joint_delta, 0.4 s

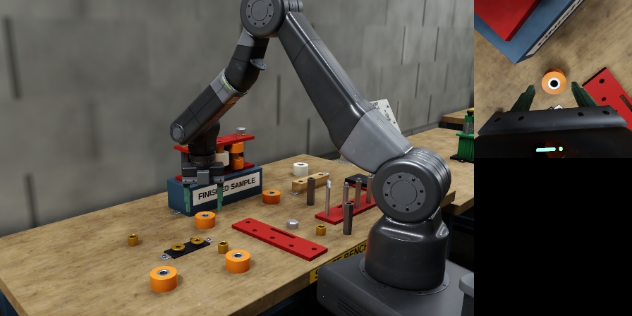R joints -27 51 80 0 49 52, 575 186 56, 1 0 -100, -43 -90 0, 74. Torso joints 510. Base. Camera -455 660 504, 84 -47 -26, -49 -87 -1

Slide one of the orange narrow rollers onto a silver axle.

R502499502500499498500 B500500500
